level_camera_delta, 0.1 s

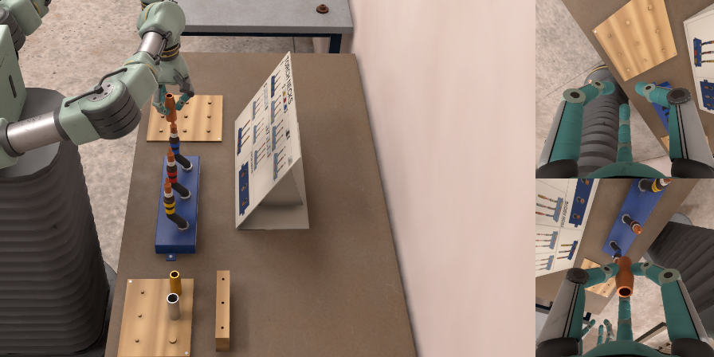R -198 1068 1266, 0 100 0, -100 0 -3, 21, tips 0 -18 145, 15 9 146, -18 10 146. L -263 1130 1542, 0 100 0, 100 0 4, 35, tips 0 26 146, 22 -13 146, -22 -13 146. Base. Camera 1375, 2 72 69, 100 -3 0

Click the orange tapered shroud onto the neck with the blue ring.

R496511547501500500485t500513494i482492490m519491490 L500500500500500500501t500499500i500501499m500501500 B500500500
